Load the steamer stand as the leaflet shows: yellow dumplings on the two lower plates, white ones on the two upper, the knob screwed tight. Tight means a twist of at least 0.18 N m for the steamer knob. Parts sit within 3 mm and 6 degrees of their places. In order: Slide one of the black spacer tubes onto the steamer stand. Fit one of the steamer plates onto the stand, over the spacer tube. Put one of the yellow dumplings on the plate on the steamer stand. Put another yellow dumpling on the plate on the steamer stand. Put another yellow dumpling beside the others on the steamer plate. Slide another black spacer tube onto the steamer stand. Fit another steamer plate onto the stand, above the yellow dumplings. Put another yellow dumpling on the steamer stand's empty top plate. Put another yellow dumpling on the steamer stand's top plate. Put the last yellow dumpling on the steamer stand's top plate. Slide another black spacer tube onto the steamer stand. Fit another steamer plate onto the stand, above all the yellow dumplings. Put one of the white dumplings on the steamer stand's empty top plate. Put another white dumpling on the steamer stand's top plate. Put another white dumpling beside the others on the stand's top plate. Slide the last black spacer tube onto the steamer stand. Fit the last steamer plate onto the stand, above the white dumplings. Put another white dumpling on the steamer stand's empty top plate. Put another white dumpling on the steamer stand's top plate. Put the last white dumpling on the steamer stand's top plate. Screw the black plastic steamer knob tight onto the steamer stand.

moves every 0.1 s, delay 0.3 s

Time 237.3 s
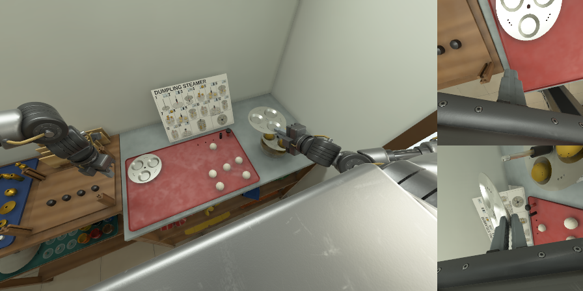C555 R568630360464546581517589458007e645561296 L394644313500600500599500486000e364547268 E478554

R518508502
R508503500
hold
hold
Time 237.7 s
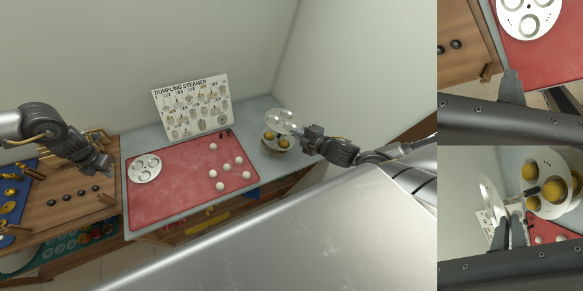C555 R584635362466546582517589457007e644553299 L394644313500600500599500486000e364547268 E478554

hold
R499499500501502499500
R499499500500504498500
R499499499500505498500
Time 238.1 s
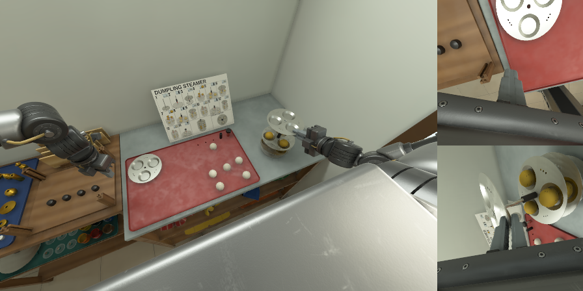C555 R585635362466546582517589457007e644553299 L394645313500600500599500486000e364547268 E478554

R500499499500504498500
R500499499500504498500
R500498500500503498500
hold
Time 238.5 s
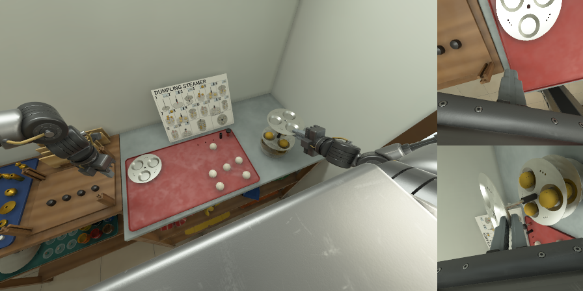C555 R584635361471547583517588456007e645555298 L394644313500600500599500486000e364547268 E478554

R500499500501501500500
hold
hold
hold
